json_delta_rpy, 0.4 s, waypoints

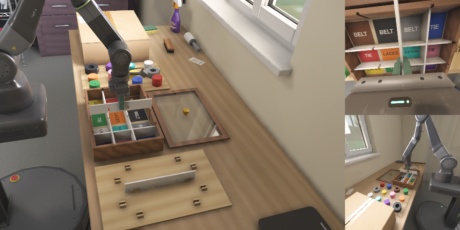R 456 -86 116, 0 -1 -100, -2 -100 1, 5. Base. Camera 290 -1059 853, 29 73 -62, 95 -31 8

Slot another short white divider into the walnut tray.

{"arm": {"position": {"x": 0.1, "y": 4.8, "z": -8.7}, "rotation": {"roll": 0.3, "pitch": -0.1, "yaw": 0.0}, "grip": 0.00}, "base": {"forward": -0.1, "left": -0.2, "turn_left": 0.0}}
